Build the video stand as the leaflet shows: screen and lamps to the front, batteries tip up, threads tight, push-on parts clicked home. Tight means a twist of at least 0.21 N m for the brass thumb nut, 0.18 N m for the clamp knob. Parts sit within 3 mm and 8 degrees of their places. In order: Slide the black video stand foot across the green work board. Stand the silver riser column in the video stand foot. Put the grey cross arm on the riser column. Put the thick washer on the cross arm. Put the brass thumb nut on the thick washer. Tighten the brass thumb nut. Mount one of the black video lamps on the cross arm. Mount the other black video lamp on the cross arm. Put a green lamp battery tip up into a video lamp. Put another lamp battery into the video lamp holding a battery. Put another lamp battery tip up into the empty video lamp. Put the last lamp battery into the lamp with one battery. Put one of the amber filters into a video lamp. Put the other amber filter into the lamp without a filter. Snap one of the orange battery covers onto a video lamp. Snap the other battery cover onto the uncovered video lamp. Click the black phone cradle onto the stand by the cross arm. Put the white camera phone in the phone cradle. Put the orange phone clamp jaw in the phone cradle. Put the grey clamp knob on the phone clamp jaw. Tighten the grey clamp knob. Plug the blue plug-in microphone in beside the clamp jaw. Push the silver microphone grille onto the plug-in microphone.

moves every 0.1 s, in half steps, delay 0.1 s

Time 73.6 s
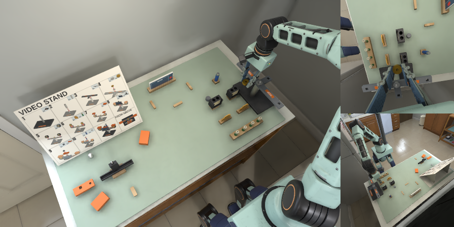C562 R585700396498600499436500577028e609595320

R594504534500456500500
R559516522502472499500
R528524510502486499500
R508518504
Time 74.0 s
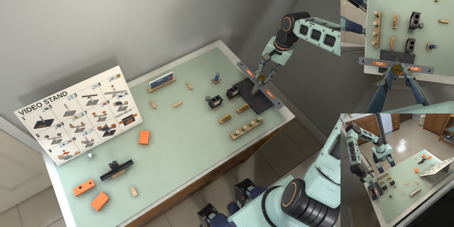C562 R602702402497600498418499557028e619600322

R503506501
hold
hold
hold
R500506500499498498500
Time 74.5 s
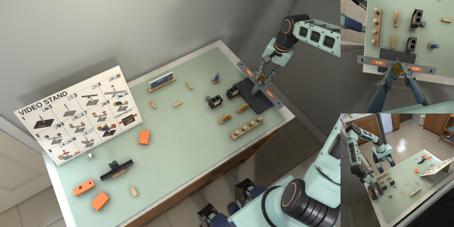C562 R603703402498600499417499556028e620601323

R501512502
R499514503
R498512501502500499500
R499512498
